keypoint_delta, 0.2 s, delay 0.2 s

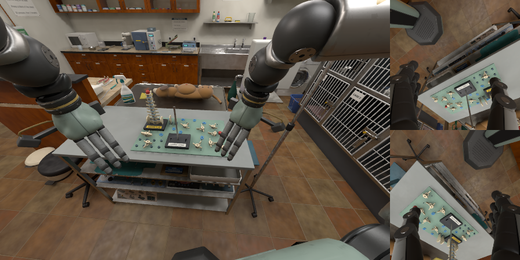R 137 316 307, -8 100 5, -64 -1 -76, 126, tips 0 -75 145, 23 74 147, 0 74 147, -23 74 147. L -258 289 243, 4 100 8, -74 -2 68, 126, tips 0 76 145, 23 -74 147, 0 -74 147, -23 -74 147. Base. Camera 635, 0 67 74, 100 0 0

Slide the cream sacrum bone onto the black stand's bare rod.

R500500500 L498500495482503479518497526
